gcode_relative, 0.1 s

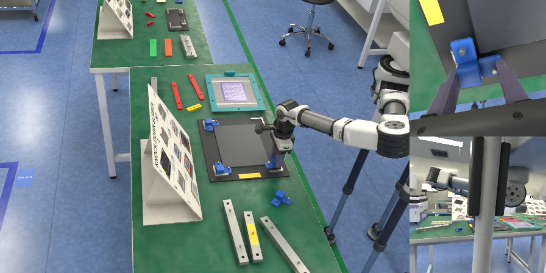R 611 21 845, 1 0 -100, -1 -100 0, 49. Base. Camera 1099 1073 1905, -15 -74 -65, -99 16 5

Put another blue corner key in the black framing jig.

G91 G1 X0.1 Y0.6 Z-3.3 A0.0 B0.0 C0.0 S35.6
